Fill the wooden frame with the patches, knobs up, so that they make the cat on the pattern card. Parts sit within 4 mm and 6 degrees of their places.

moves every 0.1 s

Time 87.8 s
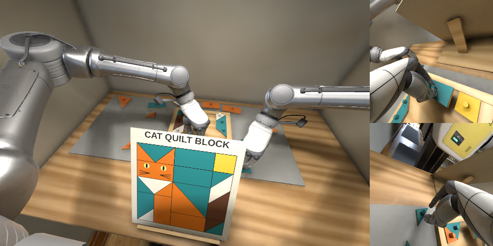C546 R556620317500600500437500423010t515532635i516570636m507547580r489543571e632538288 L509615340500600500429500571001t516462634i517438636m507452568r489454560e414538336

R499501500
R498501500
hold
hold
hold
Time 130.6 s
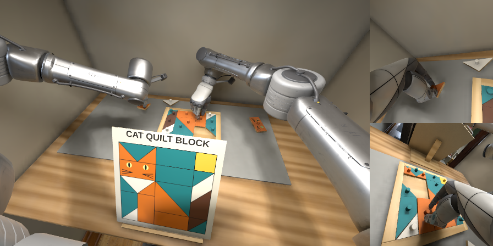C546 R519620379501600501435501424011t515531634i517569635m507548570r489545563e564552322 L453608388500600500551500414001t517462634i517438635m507452568r489455561e392530323

R527485495499500501500t500501500r500499506 L532454487500541500500
R545491495499502501500r500499505 L533455487500541500500
R559498496500504501500m499500502r500499504e542496493 L533456487499541499500e492478486
R567501496500504500500m499500502e541497491 L533464487499541499500e495481489
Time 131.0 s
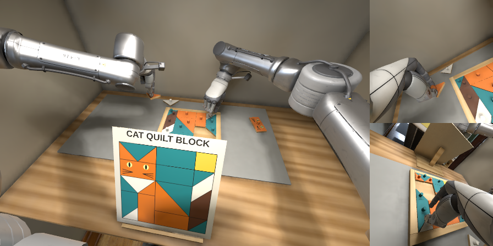C546 R537616378500600500433500426011t515532634i516570636m507547576r489544570e581549320 L467589382499600500492500400001t517462634i517438635m507452568r489454560e386520316

R567500496500504500500m500500502e536499490 L533473486500540499500e499488494
R566500496499505500500m500500502e532501490 L532485486500541499500t500492498e503493499
R565501496499505500500m500500502e526502490 L531493487499540499500t500492498e508494504
R565501496500504499500m500500502e521502491 L530501488499539499500t500492497e513497509
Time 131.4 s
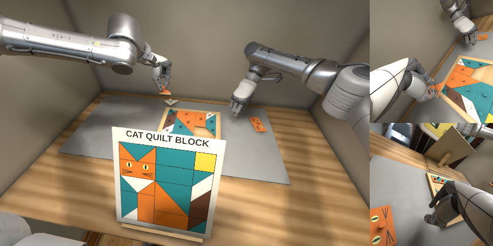C546 R565616377499600500428499431011t515532634i516570636m507547578r489544571e597548314 L480581377499600500436499423001t517462634i517438635m507452568r489454560e387516315

R561502497500504499500m500500502e514503494 L530507488499537499500t500492497e516501513
R546509497500503499500e505508498 L529512489500535499500t500493497e518507516
R529514497500502499500e497510501 L527516489500534499500t500493498e521514520
R513511498 L527523488499534499500t500492498e523522523
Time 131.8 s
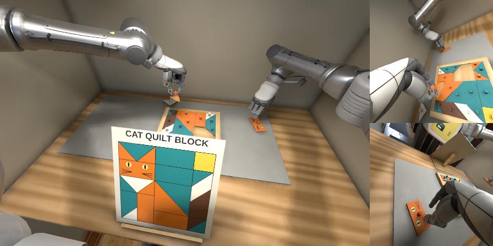C546 R585619376499600500425500434011t515532634i516570636m507547580r489544571e602551312 L492585372499600501406499467001t517462634i517438635m507452568r489454560e393518321

R503504498 L528527488499535499500t500492498e528529526
L530533487499538500500t500492498e534537528
R499500498500500500500 L531538486499540500500t500492498e540543528
L531544486499540500500t500492498e546545526
